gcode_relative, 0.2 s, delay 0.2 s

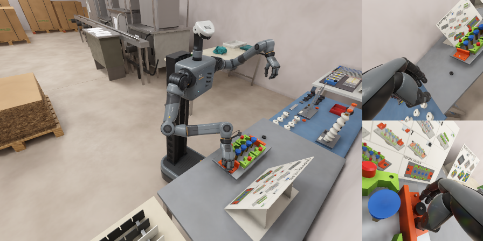R 508 -289 86, 0 1 -100, 65 -76 0, 46, tips 16 15 123, 26 77 125, 6 78 124, -13 40 64. L 449 379 410, 0 0 -100, -91 42 0, 22, tips 17 -27 124, 25 -66 125, 6 -66 124, -13 -40 67. Base. Camera 680 -970 898, -49 63 -61, 78 63 2

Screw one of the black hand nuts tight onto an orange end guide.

T1 G91 G1 X0.7 Y-0.6 Z-0.1 A0.0 B0.0 C7.5 S45.1
T2 G91 G1 X0.0 Y0.0 Z0.0 A0.0 B0.0 C0.0 S22.4
